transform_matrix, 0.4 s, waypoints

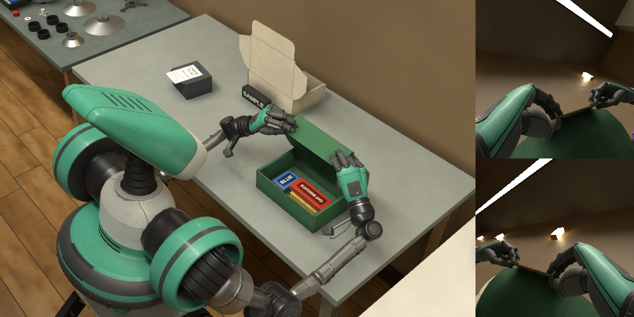R 625 -87 989, 52 85 -10, -15 20 97, 0, tips 12 41 123, 23 54 125, 5 57 127, -10 42 56, -22 42 51. L 624 82 988, 52 -85 -9, 16 20 -97, 0, tips 14 -40 124, 23 -53 124, 6 -56 126, -10 -43 56, -22 -42 51. Base. Camera -351 -783 2066, 49 55 -68, 75 -66 1
right matrix: -0.844 -0.147 0.516 0.625 0.486 0.199 0.851 -0.087 -0.228 0.969 -0.096 0.989; gripper: 0.000; thumb: 0.012 0.041 0.123; index: 0.023 0.054 0.125; middle: 0.005 0.057 0.127; ring: -0.010 0.042 0.056; little: -0.022 0.042 0.051
left matrix: -0.840 0.156 0.519 0.624 -0.488 0.197 -0.850 0.082 -0.235 -0.968 -0.090 0.988; gripper: 0.000; thumb: 0.014 -0.040 0.124; index: 0.023 -0.053 0.124; middle: 0.006 -0.056 0.126; ring: -0.010 -0.043 0.056; little: -0.022 -0.042 0.051
base: 0.000 0.000 0.000

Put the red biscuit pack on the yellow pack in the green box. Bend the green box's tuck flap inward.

right matrix: -0.860 0.001 0.510 0.625 0.498 0.212 0.841 -0.086 -0.107 0.977 -0.182 0.990; thumb: 0.014 0.040 0.123; index: 0.024 0.055 0.125; middle: 0.007 0.058 0.127; ring: -0.010 0.043 0.056
left matrix: -0.876 0.019 0.482 0.627 -0.469 0.201 -0.860 0.082 -0.114 -0.979 -0.167 0.995; thumb: 0.014 -0.039 0.124; index: 0.024 -0.054 0.124; middle: 0.006 -0.057 0.126; ring: -0.011 -0.042 0.056
